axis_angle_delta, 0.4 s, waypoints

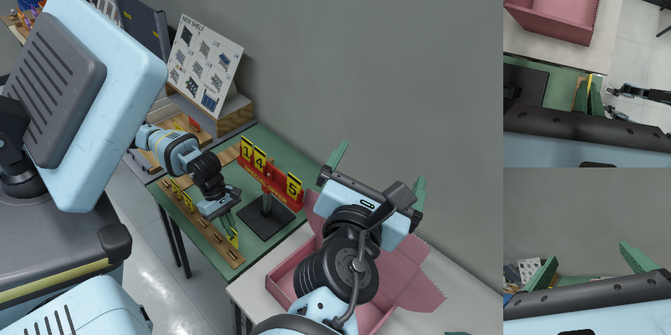R 513 -305 611, 89 44 -7, 43 -89 -13, 110. L 418 -12 147, 5 -52 -85, -99 -12 1, 3. Base. Camera 157 -479 974, 40 56 -73, 82 -57 1

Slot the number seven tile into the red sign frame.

right position: 0.0 0.0 0.0
left position: 7.9 1.0 13.4; rotation: 0.88 -0.44 -0.19 0.7; gripper: 0.0
base: 0.0 0.0 0.0
